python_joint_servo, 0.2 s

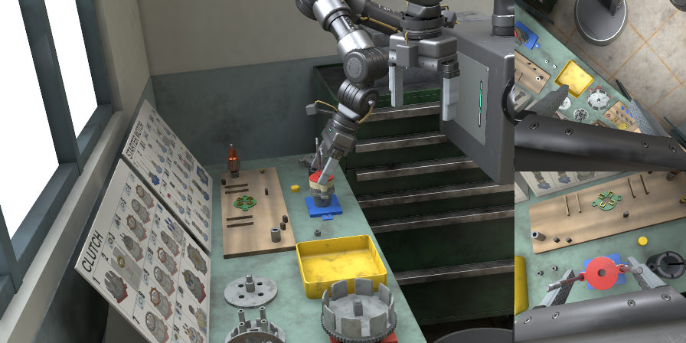R joints 121 3 -119 135 -68 -19 38, 455 -99 899, 49 -1 -87, -1 -100 1, 95. L joints 162 41 -113 130 -78 58 -157, 320 271 1160, 0 0 -100, -47 88 0, 110. Torso joints 636. Base. Camera 637 1266 1490, -2 -92 -39, -99 6 -10
right.servo_j([2.105, 0.045, -2.079, 2.356, -1.189, -0.327, 0.672])
right.gripper.move(0.095)
left.servo_j([2.835, 0.708, -1.967, 2.263, -1.354, 1.014, -2.748])
left.gripper.move(0.110)
torso.move(0.636)
base.move(0.000, 0.000, 0.000)

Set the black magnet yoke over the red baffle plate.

right.servo_j([2.149, 0.076, -2.033, 2.418, -1.174, -0.276, 0.645])
left.servo_j([2.835, 0.708, -1.966, 2.264, -1.354, 1.015, -2.746])
